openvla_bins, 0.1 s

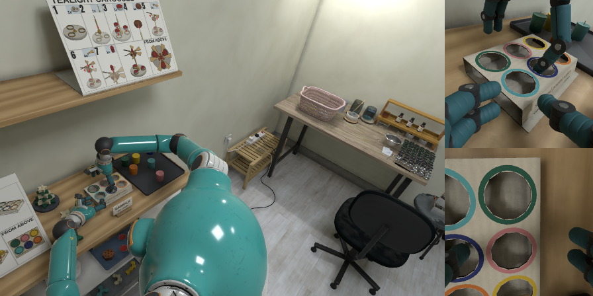R -536 150 1266, -31 68 67, -72 -62 30, 94, tips 0 -56 145, 12 55 147, -12 55 147. L -527 221 1164, -1 -23 97, 100 0 1, 34, tips 0 26 146, 12 -25 147, -12 -25 147. Base. Camera 1807, 17 -78 -60

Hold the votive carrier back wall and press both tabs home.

128 130 129 128 128 128 190 128 128 128 128 128 128 128 128 128 129 130 131 128 129 127 70 128 128 128 128 128 128 128 128 128 128 128 128
